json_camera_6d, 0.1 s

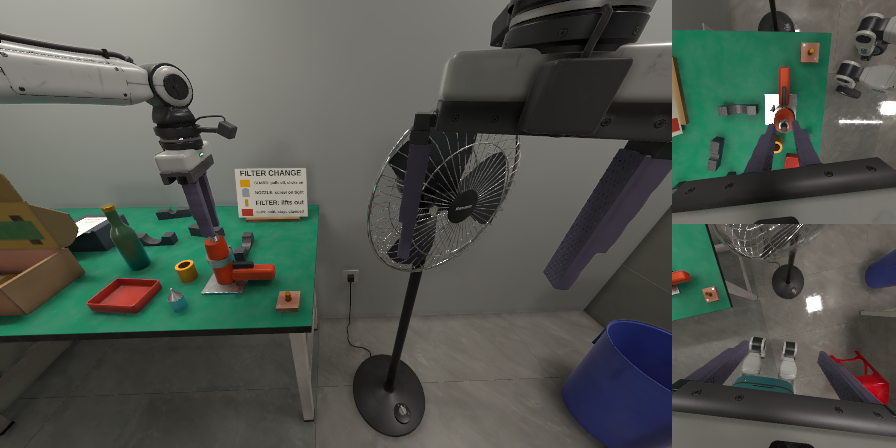R 142 33 226, 0 86 51, 95 16 -27, 128. L -275 4 488, 0 86 50, 20 49 -85, 30. Base. Camera 421, 0 -86 -51
{"right": {"position": [0.142, 0.033, 0.226], "rotation": [0.316, -0.481, 0.818, 0.949, 0.159, -0.273], "gripper": 0.128}, "left": {"position": [-0.275, 0.004, 0.488], "rotation": [0.981, -0.096, 0.170, 0.195, 0.493, -0.848], "gripper": 0.030}, "base": [0.000, 0.000, 0.000]}

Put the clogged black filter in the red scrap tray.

{"right": {"position": [0.141, 0.033, 0.226], "rotation": [0.316, -0.481, 0.818, 0.949, 0.160, -0.273], "gripper": 0.128}, "left": {"position": [-0.275, 0.011, 0.492], "rotation": [0.981, -0.100, 0.168, 0.196, 0.497, -0.846], "gripper": 0.030}, "base": [0.000, 0.000, 0.000]}
